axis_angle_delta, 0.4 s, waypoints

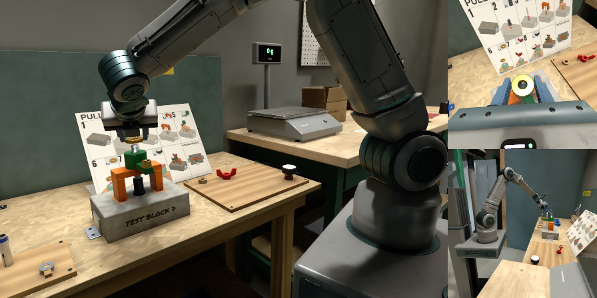R 592 238 220, 66 -42 -63, -54 -84 0, 42. Base. Camera -7 603 355, 62 -74 -25, -77 -64 -2

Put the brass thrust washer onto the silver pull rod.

position: 1.4 -0.8 -1.2; rotation: -0.16 -0.83 0.54 0.1; gripper: 3.2
base: 0.0 0.0 0.0
